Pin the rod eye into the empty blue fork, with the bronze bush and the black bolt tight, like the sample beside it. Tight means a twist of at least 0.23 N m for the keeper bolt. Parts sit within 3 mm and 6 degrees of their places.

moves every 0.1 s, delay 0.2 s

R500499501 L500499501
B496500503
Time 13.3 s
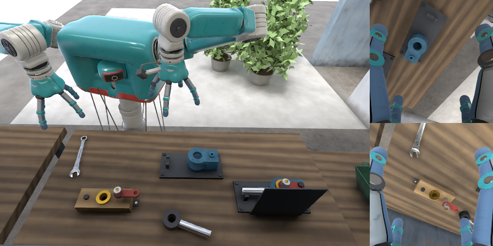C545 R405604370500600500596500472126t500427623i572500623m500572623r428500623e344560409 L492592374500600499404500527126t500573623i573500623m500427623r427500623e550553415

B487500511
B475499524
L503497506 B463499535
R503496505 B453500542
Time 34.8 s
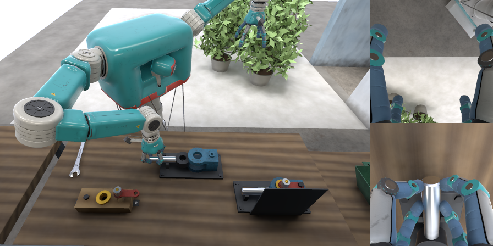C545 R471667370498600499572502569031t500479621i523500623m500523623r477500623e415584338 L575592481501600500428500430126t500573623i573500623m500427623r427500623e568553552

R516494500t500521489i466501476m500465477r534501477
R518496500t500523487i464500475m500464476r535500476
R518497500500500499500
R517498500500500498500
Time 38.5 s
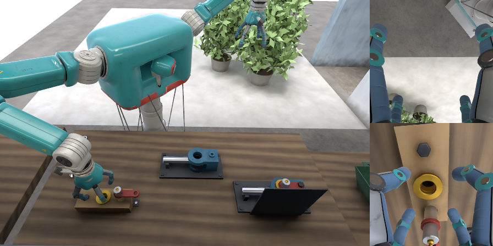C545 R428659332501600500577499564072t500457623i542500623m500543623r457500623e366572355 L575592481501600500428500430126t500573623i573500623m500427623r427500623e568553552

R500499501
R501500500t500504500i496500500m500496500r504500500
R505505498t500505500i495500500m500495500r505500500
R508510495500501500500t500505500r505500500
R506513496t500505500i495500500m500495500r505500500
R503513498t500505500i495500500m500495500r505500500e508503494
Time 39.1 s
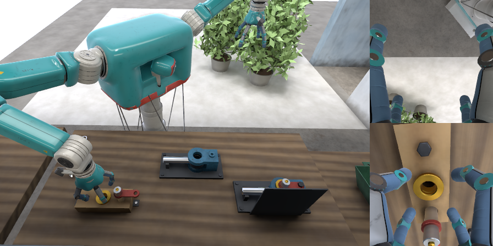C545 R429660332501600500577499564067t500460623i540500623m500540623r460500623e368573354 L575592481501600500428500430126t500573623i573500623m500427623r427500623e568553552

R501510500499500501500t500505500i495500500r505500500
R501507501t500505500i495500500m500495500r505500500
R499504501t500505500i495500500m500495500r505500500
Rt500505500i495500500r505500500
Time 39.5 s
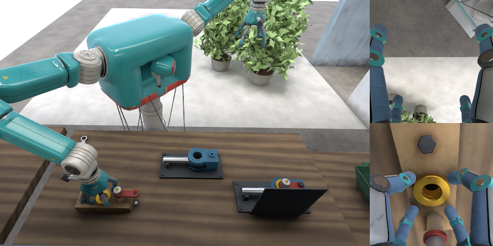C545 R431666330500600500578500563056t500466623i535500623m500535623r465500623e372575351 L575592481501600500428500430126t500573623i573500623m500427623r427500623e568553552

Rt500499500i495500500m500496500r505500500
Rt500499500i495500500m500496500r505500500
Ri499500500m500495500r501500500
Rt500507498i491500497m500492497r509500497
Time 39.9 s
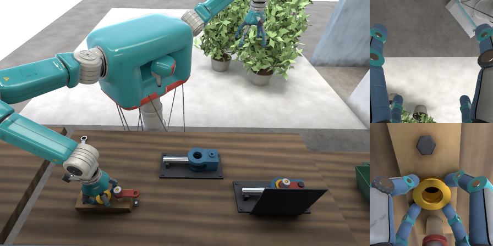C545 R431667331500600500578500563048t500469623i530500623m500530623r470500623e372576350 L575592481501600500428500430126t500573623i573500623m500427623r427500623e568553552

Rt500518493i476500490m500477490r524500489
Rt500527487i464500480m500466480r536500479
Rt500527486i462500477m500464478r537500477
Rt500526487r536500478
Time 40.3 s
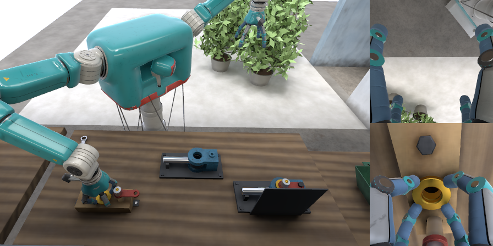C545 R431667331500600500578500563043t500472622i529500623m500528622r473500622e372576350 L575592481501600500428500430126t500573623i573500623m500427623r427500623e568553552

Rt500521489i466500480m500469481r533500480
R498502500501500500500t500522488i465500479m500468480r533500479
R498501500
R498500500
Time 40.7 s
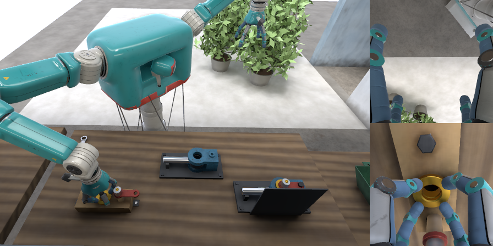C545 R431666331500600500577500563035t500476621i526500622m500525621r475500621e372575350 L575592481501600500428500430126t500573623i573500623m500427623r427500623e568553552

R498499500
R499498501
R499496501
R499491500
R499487500
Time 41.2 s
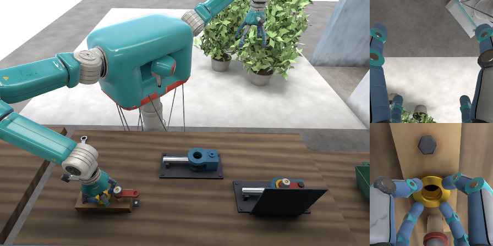C545 R431666330500600500578500563035t500476621i526500622m500525621r475500621e371575351 L575592481501600500428500430126t500573623i573500623m500427623r427500623e568553552

R499486501
R498487501
R492490501
R486494500
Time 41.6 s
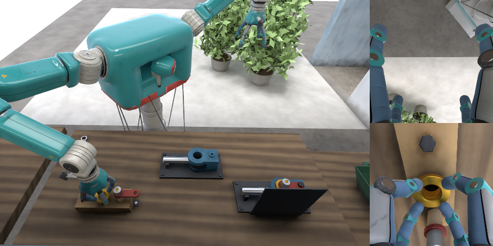C545 R431663330500600500578500563035t500476621i526500622m500525621r475500621e370574352 L575592481501600500428500430126t500573623i573500623m500427623r427500623e568553552

R484498500
R486500501
R491502501
R496504501
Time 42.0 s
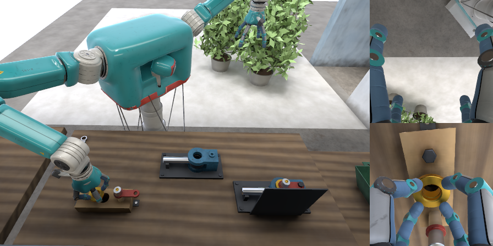C545 R426660330500600500578500563035t500476621i526500622m500525621r475500621e366572355 L575592481501600500428500430126t500573623i573500623m500427623r427500623e568553552

hold
hold
hold
R500499500t500519490i468500481m500471483r530500482
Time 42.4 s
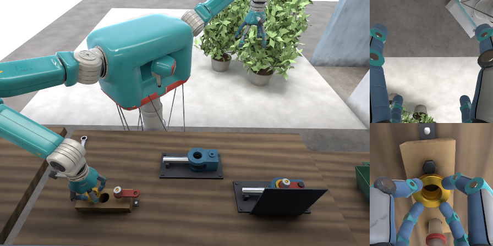C545 R423662331500600500578500563035t500476621i526500622m500525621r475500621e365572356 L575592481501600500428500430126t500573623i573500623m500427623r427500623e568553552

Rt500508496i482500492m500485493r516500493
Rt500494501i501500499m500503500r497500500
Rt500489502i508500501m500510502r490500502
Rt500488503i510500501m500512502r488500502
Rt500490502m500510502
Rt500497501i504500501m500504501r496500501
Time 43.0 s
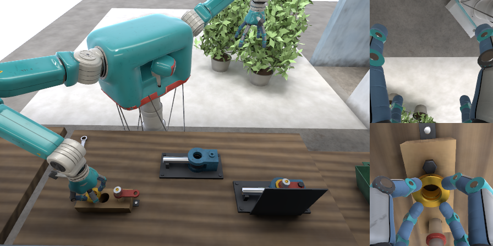C545 R423662331500600500578500563040t500472621i527500622m500526621r474500622e365572356 L575592481501600500428500430126t500573623i573500623m500427623r427500623e568553552

hold
Rt500502500r501500500
R500501500
R499503500
R499503501
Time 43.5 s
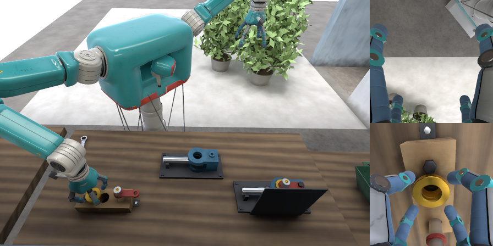C545 R423662331500600500578500563057t500465624i535500623m500535623r465500624e365573356 L575592481501600500428500430126t500573623i573500623m500427623r427500623e568553552

R500502501
hold
hold
hold
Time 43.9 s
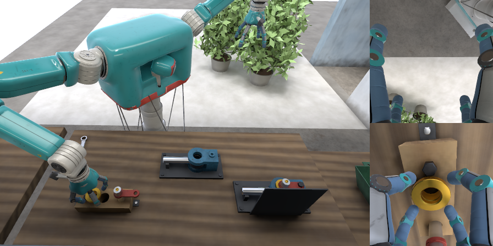C545 R423664331500600500578500563056t500465623i535500623m500535623r465500624e366573355 L575592481501600500428500430126t500573623i573500623m500427623r427500623e568553552

Rt500506500i494500500m500494500r506500500
hold
Rt500506500i494500500m500494500r506500500
Rt500501500i494500500m500494500r506500500
Ri499500500m500499500r503500500
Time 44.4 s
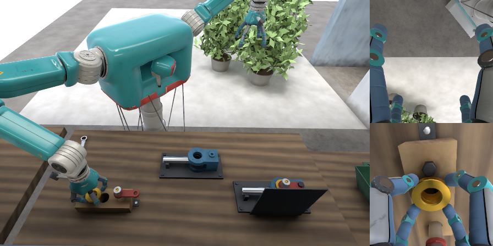C545 R423664331500600500578500563047t500470624i531500623m500531624r470500624e366573355 L575592481501600500428500430126t500573623i573500623m500427623r427500623e568553552

Rt500508498i491500497m500490497r510500497
Rt500515495i482500493m500482493r518500493
Rt500519492i475500489m500476489r524500489
hold
Rt500517493
R499495500t500516493
R499490500
R501484501
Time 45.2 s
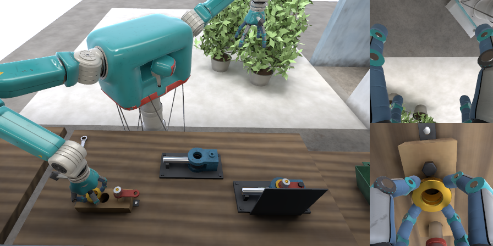C545 R423663331500600500578500563042t500473623i528500623m500528623r472500623e365573355 L575592481501600500428500430126t500573623i573500623m500427623r427500623e568553552

R503478502
R507473503
R513470506
R522471510
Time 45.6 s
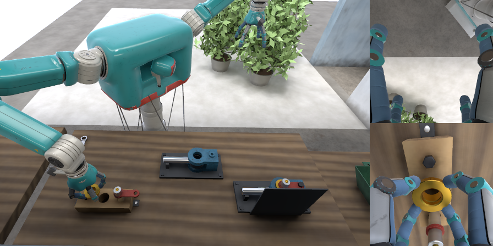C545 R425655331500600500578500563042t500472623i528500623m500528623r472500623e364571357 L575592481501600500428500430126t500573623i573500623m500427623r427500623e568553552

R533475514
R541482517
R544490519e533499479
R546495520
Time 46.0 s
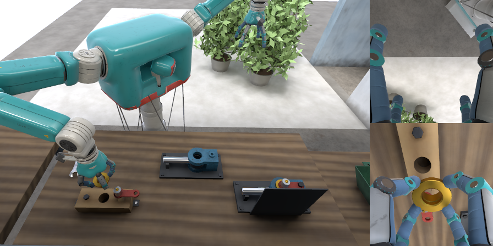C545 R436645336500600500578500563042t500472623i528500623m500528623r472500623e367570355 L575592481501600500428500430126t500573623i573500623m500427623r427500623e568553552

R546497519
R545499519
R545499519
R546498520
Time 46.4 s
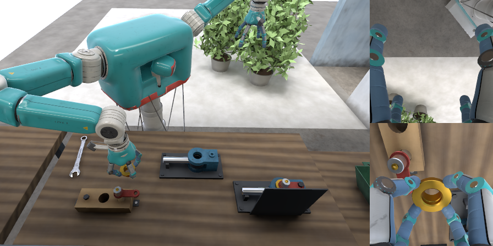C545 R456644344500600500578500563042t500472623i528500623m500528623r472500623e383571346 L575592481501600500428500430126t500573623i573500623m500427623r427500623e568553552

R546498520
R546498520500500500500e550503494
R545498519e549501498
R546498519e550502502
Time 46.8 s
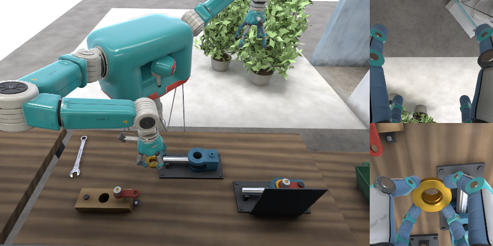C545 R476644353500600500578500563042t500472623i528500623m500528623r472500623e404573340 L575592481501600500428500430126t500573623i573500623m500427623r427500623e568553552

R546499520e549504505
R544500520e547504508
R541502518
R535505515
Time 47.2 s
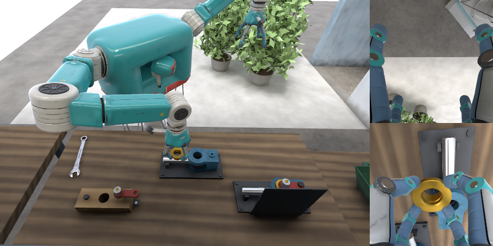C545 R499644363499600500578500563042t500472623i528500623m500528623r472500623e432574342 L575592481501600500428500430126t500573623i573500623m500427623r427500623e568553552

R528507512
R520509509
R511510506
R504508503
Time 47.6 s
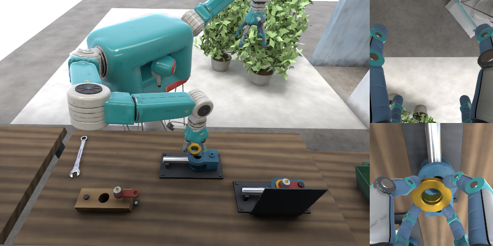C545 R512648368500600500578500563042t500472623i528500623m500528623r472500623e445578346 L575592481501600500428500430126t500573623i573500623m500427623r427500623e568553552

R501503501
hold
hold
hold
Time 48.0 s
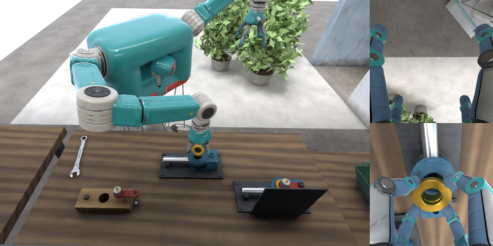C545 R514651369500600500578500563042t500472623i528500623m500528623r472500623e447580346 L575592481501600500428500430126t500573623i573500623m500427623r427500623e568553552

R499500501
R499503502
R500503503
R500502502
R499502501
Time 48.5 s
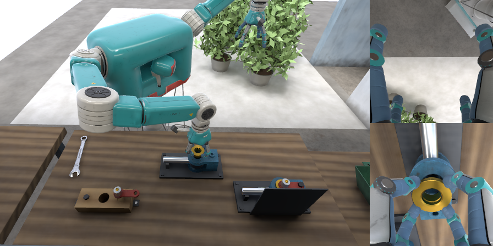C545 R514652370500600500578500563042t500472623i528500623m500528623r472500623e447581346 L575592481501600500428500430126t500573623i573500623m500427623r427500623e568553552

R499503501
R499504501
R500504501
R500504501
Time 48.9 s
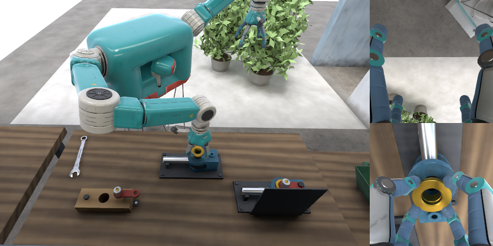C545 R514654370500600500578500563042t500472623i528500623m500528623r472500623e447581346 L575592481501600500428500430126t500573623i573500623m500427623r427500623e568553552

R499504500
R499504500
R500503501
R500502501
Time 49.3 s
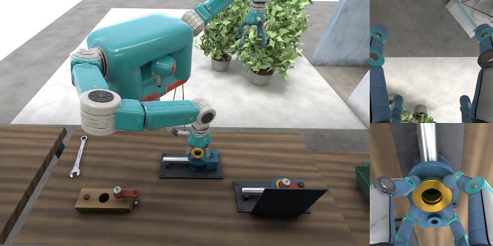C545 R514657370500600500578500563042t500472623i528500623m500528623r472500623e448583346 L575592481501600500428500430126t500573623i573500623m500427623r427500623e568553552

hold
R499499500
hold
R499500500t500514495i480500492m501480492r520500492
R499499500t500506498i491500497m500491497r509500497
R499498500t500499500i501500500m500501500r499500500
R499493500t500498500i502500500m500502500r498500500e498492500
R498487499t500497500i503500500m500503500r497500500
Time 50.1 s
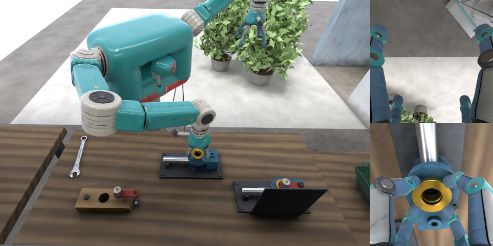C545 R514658370500600500578500563044t500472623i529500623m500529623r472500623e448584346 L575592481501600500428500430126t500573623i573500623m500427623r427500623e568553552

R491482495t500496500i503500500m500503500r497500500
R481481490500499500500t500495500i504500500m500504500r495500500
R471483483
R463487478500499500500r497500500
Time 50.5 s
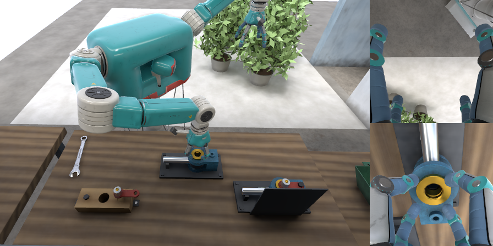C545 R511652368500600500578500563051t500468623i532500623m500532623r469500623e443579345 L575592481501600500428500430126t500573623i573500623m500427623r427500623e568553552

R459492476500498500500
R459495476500498500500i501500500m500501500
R459497476e456494495
R458497475500499500500e455494498
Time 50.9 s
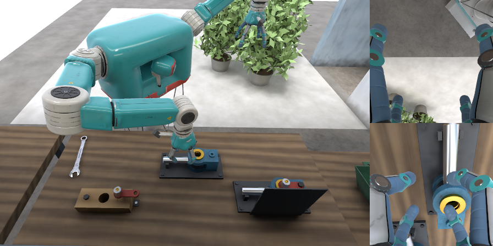C545 R495648358500600500576499565056t500465623i535500623m500534623r465500623e424576340 L575592481501600500428500430126t500573623i573500623m500427623r427500623e568553552

R458497475500498500500e457494501
R459497475e458496503
R458497475500499501500
R458498475500498501500
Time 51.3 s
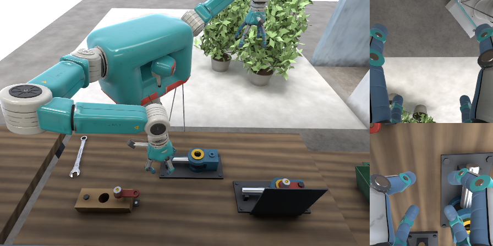C545 R477647347501600500575499567056t500465623i535500623m500535623r465500623e404574340 L575592481501600500428500430126t500573623i573500623m500427623r427500623e568553552

R461499476
R464499478500499500500
R469501482500499500500
R474503485499499500500
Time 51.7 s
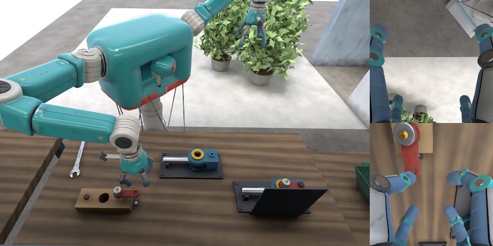C545 R461647337500600501573500568056t500465623i535500623m500535623r465500623e391573342 L575592481501600500428500430126t500573623i573500623m500427623r427500623e568553552

R481505489499498500500
R488506493
R494504496
hold
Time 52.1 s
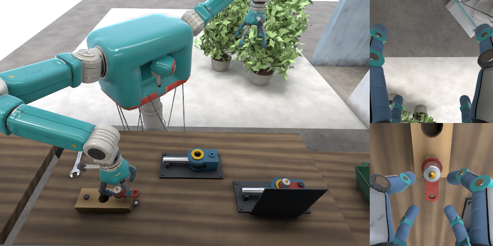C545 R450648330500600500572500570056t500465623i535500623m500535623r465500623e382573346 L575592481501600500428500430126t500573623i573500623m500427623r427500623e568553552

hold
R500499501
hold
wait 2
R500499501
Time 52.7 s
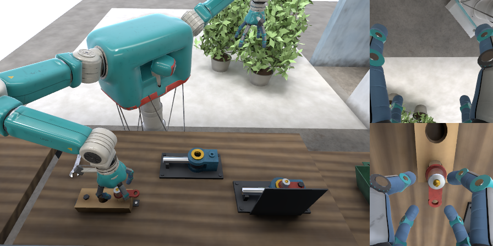C545 R448650329500600500571500570056t500465623i535500623m500535623r465500623e381574346 L575592481501600500428500430126t500573623i573500623m500427623r427500623e568553552

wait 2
R495503503t500503500i497500500m500497500r503500500
R491508506t500505500i495500500m500495500r505500500
R493511505t500505500i495500500r505500500
R497512502t500505500i495500500m500495500r505500500
R499510501501500500500t500505500i495500500m500495500r505500500
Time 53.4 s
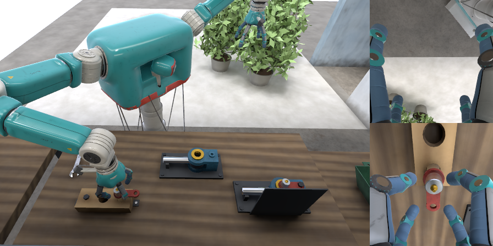C545 R446652330500600500572500570050t500468623i532500623m500532623r468500623e379574346 L575592481501600500428500430126t500573623i573500623m500427623r427500623e568553552

R500507500t500505500i495500500m500495500r505500500
Rt500505500i495500500m500495500r505500500
R499500501t500505500i495500500m500495500r505500500
Rt500505500i495500500m500495500r505500500
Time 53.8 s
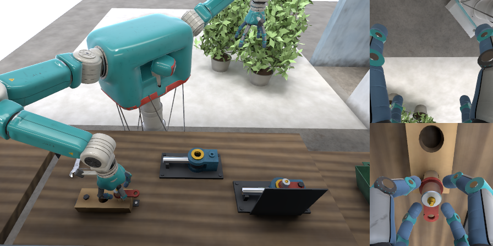C545 R446656330500600501572499570040t500474623i527500623m500527623r473500623e380576346 L575592481501600500428500430126t500573623i573500623m500427623r427500623e568553552

Rt500505500i495500500m500495500r505500500
Rt500505500i495500500m500495500r505500500
Rt500505500i495500500m500495500r505500500
Rt500505500i495500500m500495500r505500500
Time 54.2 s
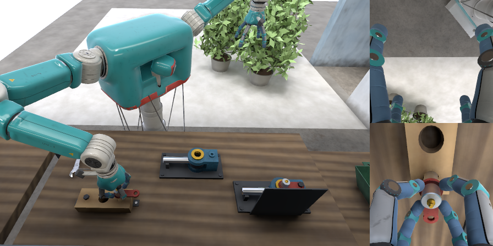C545 R446657331500600501572499570029t500480623i522500623m500522623r478500623e380576346 L575592481501600500428500430126t500573623i573500623m500427623r427500623e568553552

Rt500502500i495500500m500495500r505500500
Rt500502499i498500499m500498499r502500499
R500499500t500512493i484500491m500483491r516500491
Rt500522486i471500480m500471480r529500480
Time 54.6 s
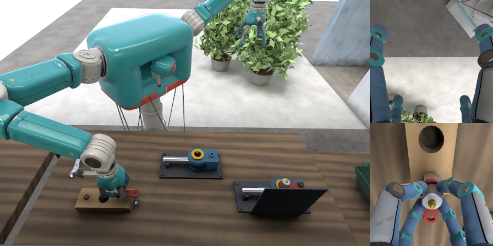C545 R446657331500600501572499570022t500483624i518500624m500519624r482500624e380576346 L575592481501600500428500430126t500573623i573500623m500427623r427500623e568553552

Rt500527481i464500472m500463471r536500471
Rt500526482m500464472r535500472
Rt500525483i466500474r535500473
hold
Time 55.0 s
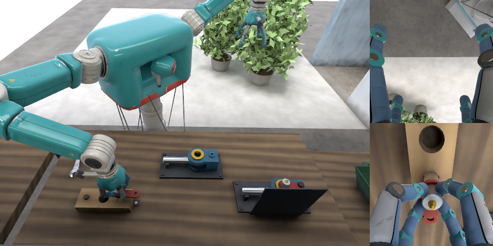C545 R446657330500600501572499570018t500486622i516500622m500517623r484500622e380576346 L575592481501600500428500430126t500573623i573500623m500427623r427500623e568553552

hold
R500497501
R500496500
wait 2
R499497501
